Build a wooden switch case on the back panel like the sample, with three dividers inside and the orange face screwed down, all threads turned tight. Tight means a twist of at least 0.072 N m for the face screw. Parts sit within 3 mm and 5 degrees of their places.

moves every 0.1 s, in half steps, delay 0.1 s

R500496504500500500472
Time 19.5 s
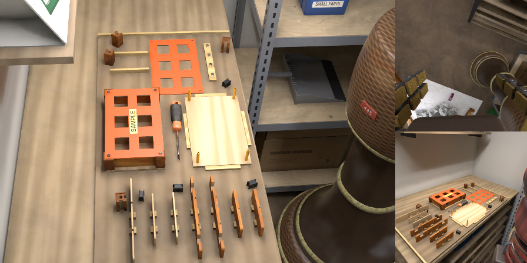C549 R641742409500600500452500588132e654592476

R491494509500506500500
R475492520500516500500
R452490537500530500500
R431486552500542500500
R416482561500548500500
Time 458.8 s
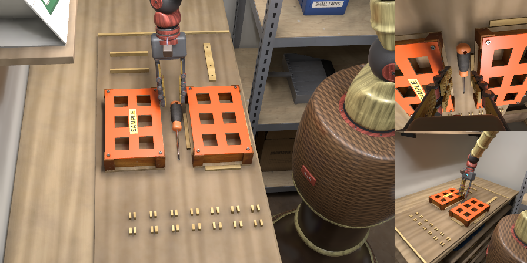C549 R493778525508594466600494507039e560640526

hold
R504514500
R506528500
R506530500
R506522500
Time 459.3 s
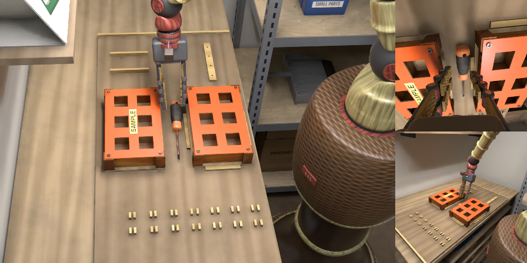C549 R494783525508594466600493507039e558643526

R506520500
R506520500
R506520500
R506522498
R506522498
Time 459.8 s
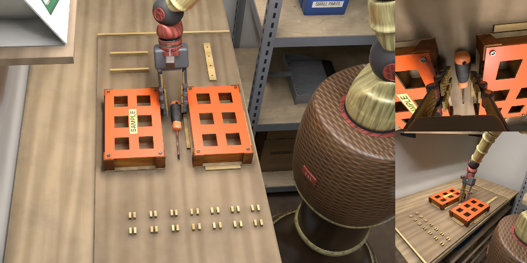C549 R495789526508594466600494507039e556646527

R504518498
R504508500
R504500500
hold
R502496498500500500476
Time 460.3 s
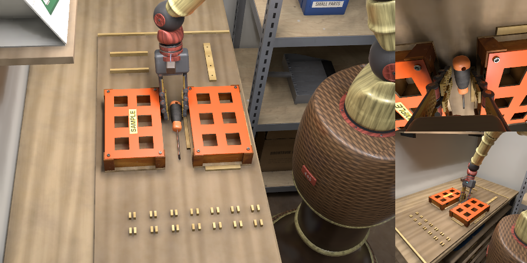C549 R495792526508594466600494507039e555647528

hold
hold
hold
hold
hold
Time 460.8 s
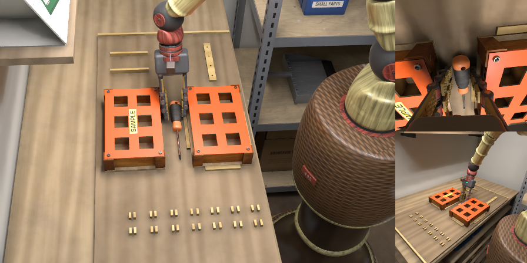C549 R495792526508594466600494507034e555648528

hold
hold
hold
hold
R500474500
R496452500
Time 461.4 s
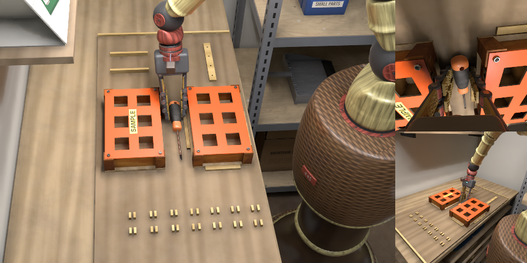C549 R495792526509594466600493507034e556647528

R496440500
R498438500
R499436508502500500500
R507432518508500501500
R520422535514498501500
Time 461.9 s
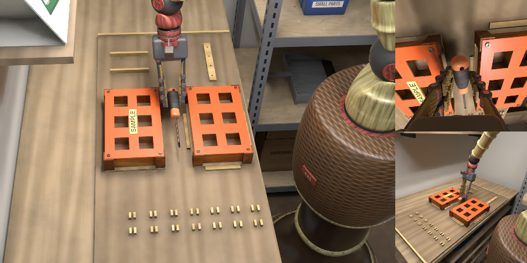C549 R494774528508595469600494506034e563637525

R527406552520498503500
R536402564526498504500
R541410575530498504500
R544432589534498504500
R550456601540498505500
